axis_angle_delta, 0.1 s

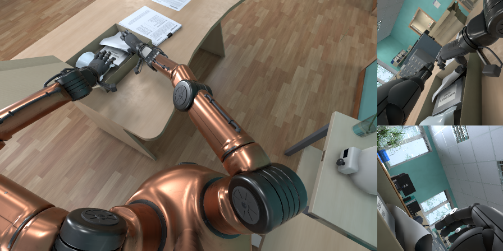R 802 72 827, 73 25 -64, 50 45 74, 52, tips 13 7 105, 17 71 105, 4 72 105, -11 72 102. L 591 161 869, 34 -7 -94, -91 21 -35, 24, tips 47 -88 62, 23 -121 81, 4 -128 86, -15 -122 82. Camera 41 -16 1402, 43 -12 -90, -26 -97 0

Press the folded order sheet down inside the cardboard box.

right position: -0.1 0.0 0.1; rotation: -0.74 0.67 0.00 1.1; gripper: 5.2; thumb: 0.0 0.0 0.0; index: 0.0 0.0 0.0; middle: 0.0 0.0 0.0; ring: 0.0 0.0 0.0
left position: 0.0 0.0 0.0; gripper: 2.4; thumb: 0.0 0.0 0.0; index: 0.0 0.0 0.0; middle: 0.0 0.0 0.0; ring: 0.0 0.0 0.0
